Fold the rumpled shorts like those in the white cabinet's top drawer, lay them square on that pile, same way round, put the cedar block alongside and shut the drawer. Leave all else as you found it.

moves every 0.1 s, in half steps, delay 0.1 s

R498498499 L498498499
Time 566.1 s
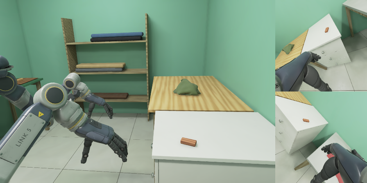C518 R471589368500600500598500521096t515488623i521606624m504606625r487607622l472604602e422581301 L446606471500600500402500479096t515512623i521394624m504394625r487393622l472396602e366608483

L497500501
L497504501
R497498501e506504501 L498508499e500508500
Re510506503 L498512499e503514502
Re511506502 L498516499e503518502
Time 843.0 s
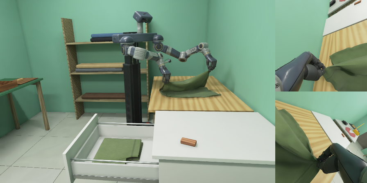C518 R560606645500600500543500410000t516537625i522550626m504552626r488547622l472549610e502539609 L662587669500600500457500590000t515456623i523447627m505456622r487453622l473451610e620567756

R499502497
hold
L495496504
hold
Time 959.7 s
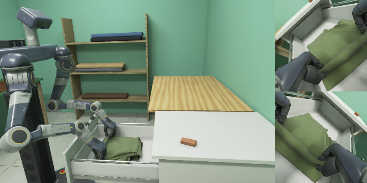C518 R437674481491599506600509504004t515530625i521549625m503549626r487547622l472549609e371600415 L444674534491600497404492526004t518470625i522449626m502452625r487453622l472451609e348618557

R487514502499500509500 L486516501501502510500
R488514500499500509500 L486518501501502510500
R491514499500500507500 L487518502502500508500
R491514499 L488518500502500508500
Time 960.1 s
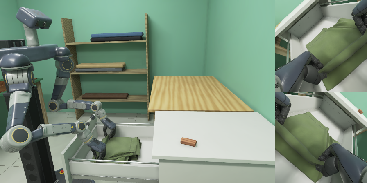C518 R436674481487599506599513504004t515529625i521548625m503549625r487547622l472549609e372600415 L443674535487599497404488527004t518470625i522449626m502452625r487453622l472451609e349619558

R491514499500500504500t504536485
L490518501
hold
hold
hold
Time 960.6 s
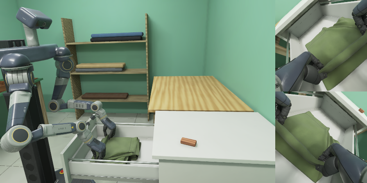C518 R435674481486599506599514504004t515529625i521548625m503548624r487547622l472549609e372599414 L442674535485599498405486527004t518470625i522449626m502452625r487453622l472451609e349619558

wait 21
R494512499 L493516500
R494510499 L493514500
R496506500 L493510500501500503500
R496502500 L492506502
R493498500 L492502502
R493492500500500500500 L493496500
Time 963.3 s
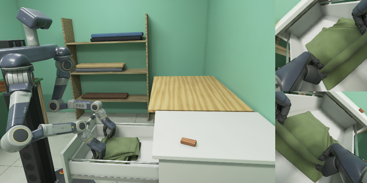C518 R435674481485599506599515504004t515529625i521548625m503548625r487547622l472549609e372599414 L442674535485599498405486527004t518470625i522449626m502452625r487453622l472451609e349619558

R495490501499500497500 L493492500500500500500
R496488500e500494496 L493490500499500497500
R493492500e502494497 L492494502
R492496502e499498497 L491498504
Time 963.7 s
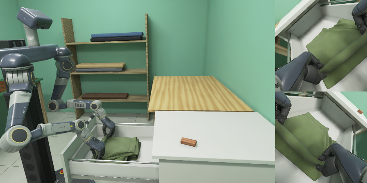C518 R434672481486599506599513504004t515529625i521549625m503548625r487547622l472549609e372598413 L441672534486599498405487527004t518469625i522449626m502452625r487453622l472451609e347618557

R492498502e497500498 L492498502
Re498500499 L495498501
L496500502
R497500501
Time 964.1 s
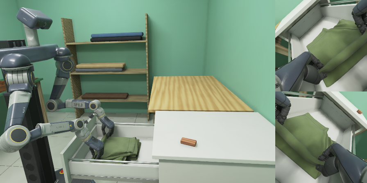C518 R433671481486599506599513504004t515529625i521549625m503548625r487547622l472549609e371598413 L440672535486599498405487527004t518469625i522449626m502452625r487453622l472451609e346618556

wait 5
L499502502
hold
hold
hold
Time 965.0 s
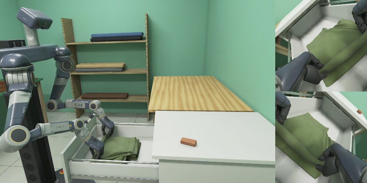C518 R433672481486599506599513504004t515529625i521549625m503548625r487547622l472549609e371598413 L440672535486599498405487527004t518469625i522449626m502452625r487453622l472451609e346618556

R496500502t503533487i498485493m502494496r500502500l500502500 L496500502t501468487i497518492m502507496r500498500l500498501
R495500501t501518494i500501500m501505499r500511501l499507501 L495500501t499483494i499504498m502496499r500490501l499493501
R490498501501500503500t500501499i500516502m501513500r498522502l499518501 L490500501501500503500t498500499i499488500m500483501r500485501l499482501
R489496503t500493500i499515500m500516500r500520500l499520500 L487498502t497507499i499482500m501481500r500484500l500481500
R487496502499500502500t499489500i499517498m500514499r501513499l501515499 L487496502501500503500t497510500i499484499m502484500r501490499
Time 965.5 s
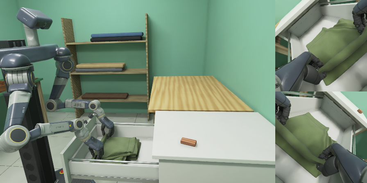C518 R432671481485599506599515504010t515532624i522558627m504558625r486562623l471561611e371598413 L438672535485599498405486527012t517468624i522441626m503442626r487441622l471439610e345618555

R487494502499500502500m500511500l501508499 L486496504501500503500t498510500i499487498m502490499r500492499l501494499
R487492502501500503500t500497500i500505499m500505500 L486492504501500503500t499504500i500496499m501496500r500494500l501496499
R487490502501500503500 L487490502t501500500i500501500
R489488503t500501500 L490488501499500502500t500498500m499501500
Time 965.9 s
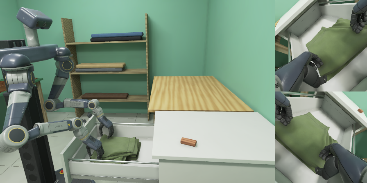C518 R429670481484598506599516504033t515523624i521571625m504570625r488571622l472572609e370597412 L435670535483598499405484526035t515478624i521428625m505429625r487430622l473428609e343617554

R492486502t500501500 L495486501t501494500i500499500r500502500l500503500
R495484501 L496484502t500499500i500501500r500499500l499500500e500502512
R497484501 L497484501r500499500l500499500e502504517
R499486502 L499486502l500498500
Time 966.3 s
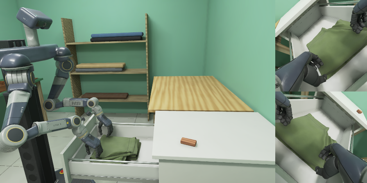C518 R428667481483598506599516504032t515524624i521570625m504570625r488571622l472572609e370596411 L434667536482598498405483526031t515475624i521429625m504430625r487430622l472428609e343617556

R499488502 L497488501
R499492502 L497492501
R497494501 L497494501
hold
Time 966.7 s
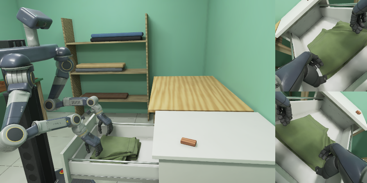C518 R428665482483598506599516504031t515524624i521570625m504570625r488571622l472572609e370596410 L434665536482598498405483526031t515476624i521430625m504430625r487429622l472427609e343617556

R500498500
hold
hold
R499486502t500495500i500505500m500505500r500505500l501505500 L502492501
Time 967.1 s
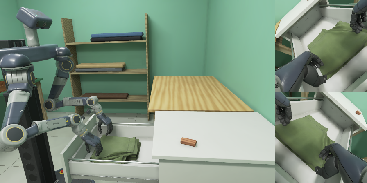C518 R428665481483598506599517504031t515524624i521570625m504570625r488571622l472572609e370596410 L434665536482598498405483526031t515476624i521430625m504430625r487429622l472427609e343617556

R502472501t500486500i500513500m500513500r500511500l501514500 L502484501
R504458500499500497500t500479500i500521501m500517501r500519500l501516499 L503476502501500498500
R507446500t500477501i500525501m500520502r500520501l500522495 L504470500
R512430500498502496500t501479499i500523499m500523500r500521500l499518493e518484492 L505462499499500497500
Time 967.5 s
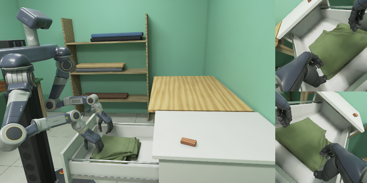C518 R429658481484599506599515504063t515508625i521587626m504585626r487586622l473588609e371595409 L435661536483598499405484526031t515476624i521430625m504430625r487429622l472427609e344617557

R515420497497504494500t500484498m500518499r500515499l499513494e523482492 L507456500
R517418487497512494500r500511499e517484494 L507452500499500497500
R518420473495518493500r500506499 L506452501
R516426461493518492500 L506452501500502496500
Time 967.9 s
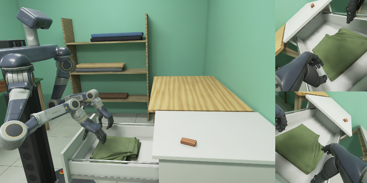C518 R433638478490599504599510495096t515488623i521606624m504606625r487606622l472601604e374590407 L437650535485599498405486526031t515476624i521430625m504430625r487429622l472427609e348619560

R515432451495518493500 L505452503500502496500
R517440443494520494500 L504452505501502494500
R520446438492522493500 L504452509501504494500
R524454435494524494500e498476487 L504454514501504494500
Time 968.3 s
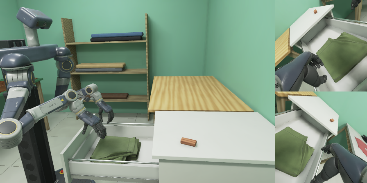C518 R438625465496600501598504480096t515487623i521606624m504606625r487607622l472601604e373587404 L439640536489599500405490528031t515476624i521430625m504430625r487429622l472427609e354621564

R526460434495526497500 L504454516501504494500
R528464431494528499500 L505456519501504494500
R529466429494528499500 L504456521501504494500
R530470427494526499500 L504456521500504493500
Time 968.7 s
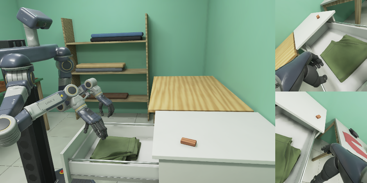C518 R444617450497600498592502460096t515487623i521606624m504606625r487607622l472601604e372583402 L440630540494600501405494531031t515476624i521430625m504430625r487429622l472427609e360623569

R530472425492526498500e503478490 L505456524500504493500
R530476425492526498500e504476489 L504458525499504495500
R531478423495524497500e502480492 L505460528499504495500
R531482423495524497500e503486495 L506462529497504494500
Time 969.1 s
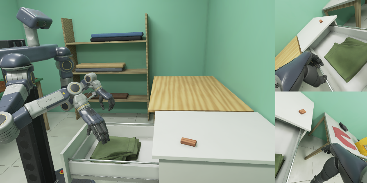C518 R451612433498600494582498443096t515487623i521606624m504606625r487607622l472601604e373578400 L442621545499600500406499534031t515476624i521430625m504430625r487429622l472427609e366623574

R530486425494522499500e507484495 L505462531497504494500
R526490434494520499500e509486496 L504468530499504495500
R522494446497516498500e506488497 L502474524499502495500
R517496459497512498500e505492499 L501482519498502496500
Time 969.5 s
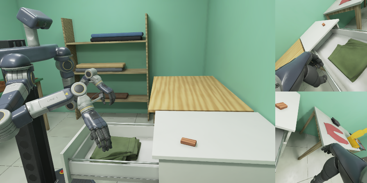C518 R458610418497600491573496432096t515487623i521606624m504606625r487607622l472601604e374575399 L443614551504600498407504536031t515476624i521430625m504430625r487429622l472427609e372623578

R510496471497508498500 L499488513499502497500
R504498486498504499500 L499494509
hold
L499498502
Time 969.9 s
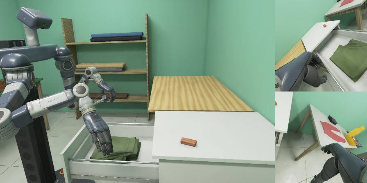C518 R459610413497599490570495429096t515487623i521606624m504606625r487607622l472601604e374575399 L443612552505600498407505537031t515476624i521430625m504430625r487429622l472427609e372623579

hold
hold
hold
B501499507
B502498520
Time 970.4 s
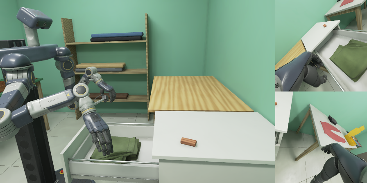C518 R459610414497599490570495429096t515487623i521606624m504606625r487607622l472601604e375575399 L443612553505600498407505537031t515476624i521430625m504430625r487429622l472427609e372623579

B503496535
B504494548
B505493558
B506493566
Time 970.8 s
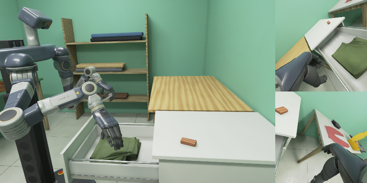C518 R470610424498599490577495436096t515487623i521606624m504606625r487607622l472601604e387575401 L441612560505600499404505528031t515476624i521430625m504430625r487429622l472427609e368623580

B506493571
B506492573
B506492571
L497500501 B506492567
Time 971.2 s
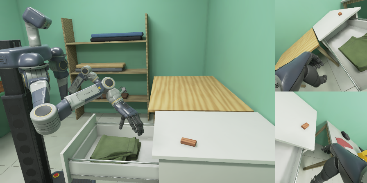C518 R492610453501599490590495456096t515487623i521606624m504606625r487607622l472601604e420575412 L432612578505600500400505504031t515476624i521430625m504430625r487429622l472427609e355623580

B506493559
B505495550
B503496538
B501497524
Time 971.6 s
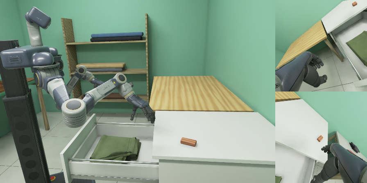C518 R504610476502599490596495472096t515487623i521606624m504606625r487607622l472601604e438575423 L423612590505600501401505487031t515476624i521430625m504430625r487429622l472427609e347623578

B501499510
hold
hold
hold
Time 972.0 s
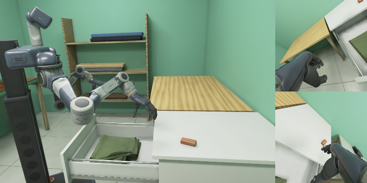C518 R505610480503599490597495475096t515487623i521606624m504606625r487607622l472601604e440575424 L421612591505600501401505484031t515476624i521430625m504430625r487429622l472427609e346623578

hold
hold
R507498495500502500500
R520498489
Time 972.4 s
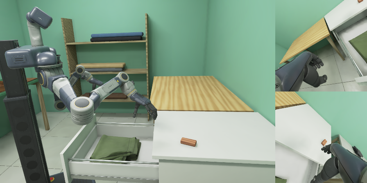C518 R506610480503599490597495475096t515487623i521606624m504606625r487607622l472601604e440575424 L421612591505600501401505485031t515476624i521430625m504430625r487429622l472427609e347623578

R533500482500504500500
R544500477499506502500
R556502470497508501500
R566504466497510501500e522484515
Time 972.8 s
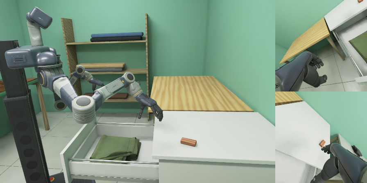C518 R516610475501599489595496470096t515487623i521606624m504606625r487607622l472601604e443573426 L421612591505600501401505485031t515476624i521430625m504430625r487429622l472427609e347623578

R569506464497510501500e524482518
R572506463498510499500e525486524
R571508465498510499500e527488529
R570512467497512501500e530488536
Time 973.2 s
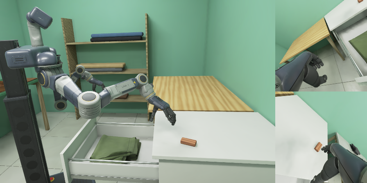C518 R530612467499599488593496464096t515487623i521606624m504606625r487607622l472601604e447571429 L421612591505600501401505485031t515476624i521430625m504430625r487429622l472427609e347623578

R570514467497512501500e532486541
R570516467498510499500
R569520468498508499500
R565526471
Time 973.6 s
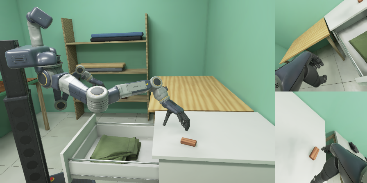C518 R548617459496599487590498456096t515487623i521606624m504606625r487607622l472601604e455567441 L421612591505600501401505485031t515476624i521430625m504430625r487429622l472427609e347623578

R555528476
R542528483
R530524488
R519516490
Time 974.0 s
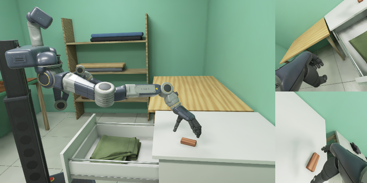C518 R558623455496599487589498455096t515487623i521606624m504606625r487607622l472602604e460566453 L421612591505600501401505484031t515476624i521430625m504430625r487429622l472427609e347623578

R507508495
hold
R496498502498500499500
hold
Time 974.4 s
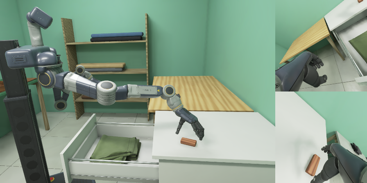C518 R560624454497599486589497455096t515487623i521606624m504606625r487607622l472601604e461566455 L421612591505600501401505485031t515476624i521430625m504430625r487429622l472427609e347623578

hold
R497502501
R497508501
R497514501
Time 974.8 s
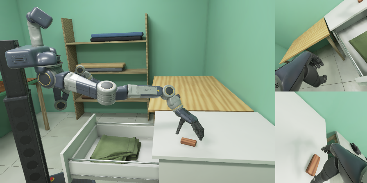C518 R560625454497599486589497455096t515487623i521606624m504606625r487607622l472601604e461566456 L421612591505600501401505485031t515476624i521430625m504430625r487429622l472427609e347623578

R496516500
R496518500
R497518501
R496518502
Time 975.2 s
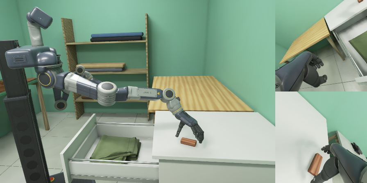C518 R560630454497599486589497455096t515487623i521606624m504606625r487607622l472601604e461568457 L421612591505600501401505485031t515476624i521430625m504430625r487429622l472427609e347623578

R496518502
R496514500498502499500
R497508501
R497502501
